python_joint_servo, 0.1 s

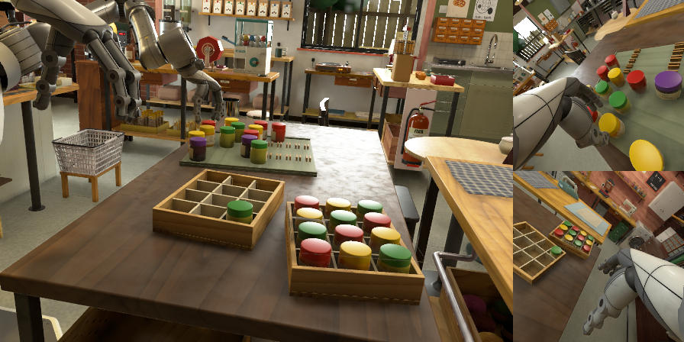R joints 76 73 -35 97 -104 94 -143, 616 -291 253, 0 0 -100, 100 0 0, 104, tips 9 -10 133, 25 112 135, 6 113 135, -11 113 131. L joints 114 88 -120 132 68 -86 127, 552 431 96, 0 0 -100, -45 -89 0, 51, tips 13 -17 134, 26 -85 135, 7 -85 135, -11 -44 71. Torso joints 579. Base. Camera 938 -800 365, -17 93 -32, 98 20 6
right.servo_j([1.318, 1.269, -0.606, 1.694, -1.810, 1.643, -2.488])
right.gripper.move(0.104)
right.move_thumb(0.009, -0.010, 0.133)
right.move_index(0.025, 0.112, 0.135)
right.move_middle(0.006, 0.113, 0.135)
right.move_ring(-0.011, 0.113, 0.131)
left.servo_j([1.982, 1.539, -2.091, 2.298, 1.191, -1.494, 2.219])
left.gripper.move(0.051)
left.move_thumb(0.013, -0.017, 0.134)
left.move_index(0.026, -0.085, 0.135)
left.move_middle(0.007, -0.085, 0.135)
left.move_ring(-0.011, -0.044, 0.071)
torso.move(0.579)
base.move(0.000, 0.000, 0.000)

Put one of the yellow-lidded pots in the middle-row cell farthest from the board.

left.servo_j([1.964, 1.535, -2.095, 2.299, 1.174, -1.485, 2.232])
